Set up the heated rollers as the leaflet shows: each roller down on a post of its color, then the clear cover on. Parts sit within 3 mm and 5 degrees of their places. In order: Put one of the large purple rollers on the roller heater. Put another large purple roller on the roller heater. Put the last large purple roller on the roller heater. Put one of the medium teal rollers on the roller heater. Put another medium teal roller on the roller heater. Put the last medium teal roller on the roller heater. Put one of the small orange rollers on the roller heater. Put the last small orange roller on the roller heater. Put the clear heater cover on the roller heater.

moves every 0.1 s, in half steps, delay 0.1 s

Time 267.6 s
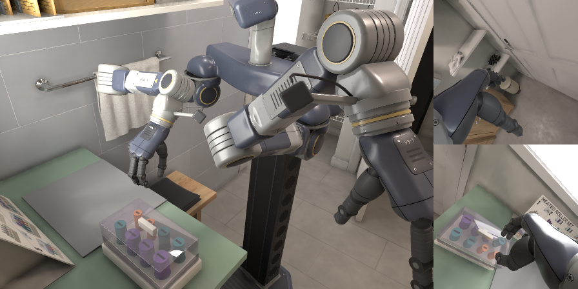C531 R461622411500600500437500422037t515521624i523572625m507573625r490540566l479539560e421585485 L548572314501600500457500590096t515512623i521394624m504394625r487393622l472396602e509576381

R503500503
hold
hold
hold
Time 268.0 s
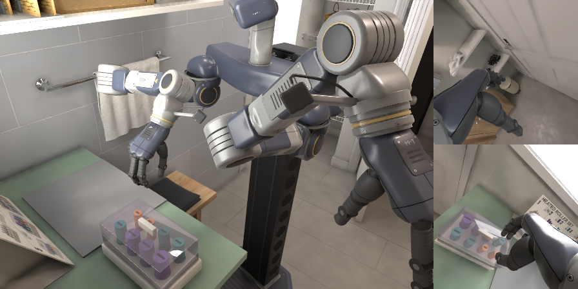C531 R462622411500600500437500422037t515521624i523572625m507573625r490540566l479539560e421585485 L548572313501600500457500590096t515512623i521394624m504394625r487393622l472396602e509576381

hold
hold
hold
hold
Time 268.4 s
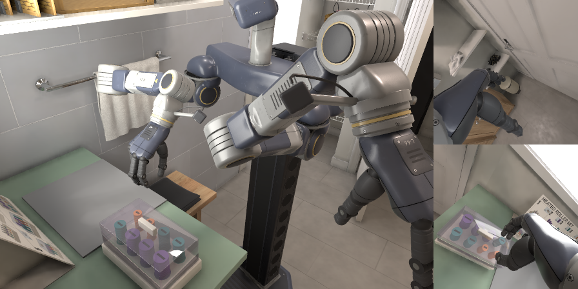C531 R462623411500600500437500422037t515521624i523572625m507573625r490540566l479539560e421585485 L548572313501600500457500590096t515512623i521394624m504394625r487393622l472396602e509576381

hold
hold
hold
hold
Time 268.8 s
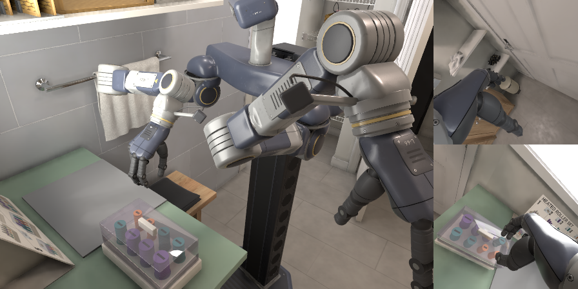C531 R462623411500600500437500422037t515521624i523572625m507573625r490540566l479539560e421585485 L548572314501600500457500590096t515512623i521394624m504394625r487393622l472396602e509576381

done
